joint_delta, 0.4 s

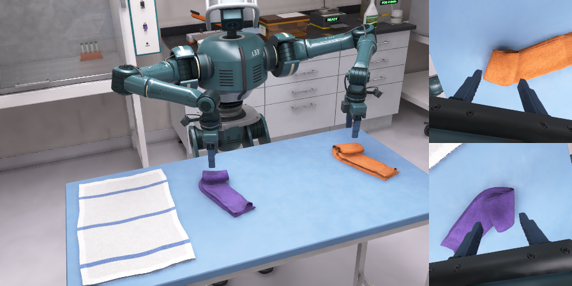R joints 107 51 -111 108 -78 82 -17, 426 -224 942, -6 1 -100, -94 33 6, 66. L joints 119 60 -125 106 -77 81 -65, 426 314 943, -7 2 -100, 96 -28 -7, 66. Torso joints 366. Base. Camera 1661 -567 1648, -86 25 -45, 30 95 -5

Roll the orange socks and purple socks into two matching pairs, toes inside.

R515519497557458482556500 L518541497551469476506500 B500500500
